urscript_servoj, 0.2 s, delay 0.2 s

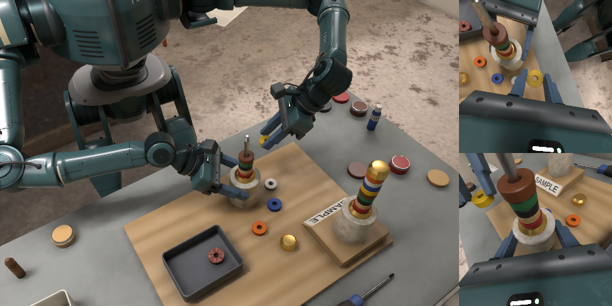R joints 59 15 -85 97 -141 36 -155, 448 167 70, 34 78 -53, 92 -40 1, 71. L joints 85 68 -89 102 -59 80 -82, 400 251 135, -21 -52 -83, -93 37 0, 33. Torso joints 363. Base. Camera 932 -81 784, -60 27 -75, 40 92 0
servoj([1.0368, 0.2547, -1.4764, 1.6993, -2.4656, 0.6254, -2.7007]) # right
rq_move(89) # right
servoj([1.4776, 1.1891, -1.5529, 1.7754, -1.0263, 1.4043, -1.4354]) # left
rq_move(179) # left
set_torso([0.363])
set_base([0.000, 0.000, 0.0000])

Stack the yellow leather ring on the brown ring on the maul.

servoj([1.0386, 0.2537, -1.4769, 1.6989, -2.4647, 0.6282, -2.7008]) # right
rq_move(112) # right
servoj([1.6512, 1.0568, -1.4892, 1.6756, -0.9167, 1.6191, -1.3729]) # left
rq_move(254) # left
set_base([0.000, 0.000, 0.0001])
